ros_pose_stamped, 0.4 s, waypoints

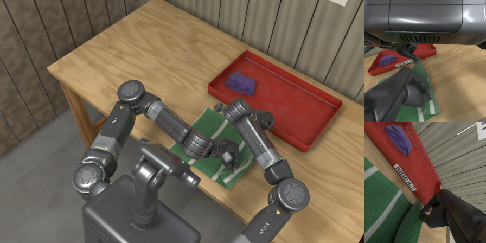R 632 -49 902, 1 -39 -92, 100 0 1, 0, tips 15 38 125, 16 53 126, 6 45 63, -10 43 56, -22 42 51. L 453 -49 903, 1 -40 -92, -100 0 -1, 0, tips 14 -37 125, 16 -53 126, 7 -45 63, -10 -43 56, -22 -42 51. Base. Camera -126 -295 1968, 46 38 -80, 64 -77 0
right_pose: {position: {x: 0.6319, y: -0.0491, z: 0.9018}, orientation: {x: 0.694, y: 0.691, z: -0.137, w: 0.146}}
right_gripper: {position: 0.0000}
right_thumb: {thumb_x: 0.0154, thumb_y: 0.0379, thumb_z: 0.1253}
right_index: {index_x: 0.0163, index_y: 0.0534, index_z: 0.1259}
right_middle: {middle_x: 0.0061, middle_y: 0.0454, middle_z: 0.0627}
right_ring: {ring_x: -0.0100, ring_y: 0.0432, ring_z: 0.0558}
right_little: {little_x: -0.0218, little_y: 0.0415, little_z: 0.0508}
left_pose: {position: {x: 0.4528, y: -0.0494, z: 0.9026}, orientation: {x: 0.691, y: -0.694, z: 0.147, w: 0.139}}
left_gripper: {position: 0.0000}
left_thumb: {thumb_x: 0.0139, thumb_y: -0.0366, thumb_z: 0.1250}
left_index: {index_x: 0.0165, index_y: -0.0525, index_z: 0.1257}
left_middle: {middle_x: 0.0067, middle_y: -0.0449, middle_z: 0.0628}
left_ring: {ring_x: -0.0104, ring_y: -0.0429, ring_z: 0.0557}
left_little: {little_x: -0.0220, little_y: -0.0419, little_z: 0.0511}
base: {forward: 0.0000, left: 0.0000, turn_left: 0.000}

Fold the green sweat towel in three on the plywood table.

right_pose: {position: {x: 0.6299, y: 0.0187, z: 0.8714}, orientation: {x: 0.665, y: 0.669, z: -0.226, w: 0.245}}
right_thumb: {thumb_x: 0.0179, thumb_y: 0.0694, thumb_z: 0.1106}
right_index: {index_x: 0.0219, index_y: 0.0246, index_z: 0.1112}
right_middle: {middle_x: 0.0061, middle_y: 0.0445, middle_z: 0.0632}
right_ring: {ring_x: -0.0101, ring_y: 0.0435, ring_z: 0.0556}
right_little: {little_x: -0.0214, little_y: 0.0415, little_z: 0.0508}
left_pose: {position: {x: 0.4492, y: 0.0189, z: 0.8721}, orientation: {x: 0.666, y: -0.667, z: 0.241, w: 0.231}}
left_thumb: {thumb_x: 0.0187, thumb_y: -0.0686, thumb_z: 0.1104}
left_index: {index_x: 0.0223, index_y: -0.0239, index_z: 0.1108}
left_middle: {middle_x: 0.0067, middle_y: -0.0449, middle_z: 0.0627}
left_ring: {ring_x: -0.0107, ring_y: -0.0426, ring_z: 0.0558}
left_little: {little_x: -0.0216, little_y: -0.0418, little_z: 0.0512}
base: {forward: 0.0001, left: 0.0002, turn_left: 0.000}
